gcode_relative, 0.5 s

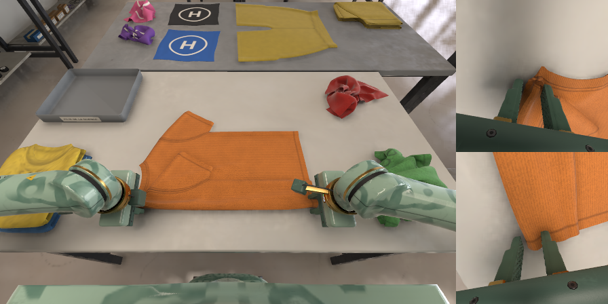R 328 -222 19, 23 0 -97, 97 0 23, 25. L 330 226 19, 22 1 -97, 97 1 22, 26. Base. Head 0 56. Camera 157 0 513, 56 0 -83, 0 -100 0

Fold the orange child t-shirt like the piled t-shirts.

T1 G91 G1 X-0.2 Y-0.1 Z18.0 A0.0 B1.4 C0.0 S38.1
T2 G91 G1 X0.3 Y-0.6 Z22.7 A-0.5 B1.9 C-0.3 S38.8
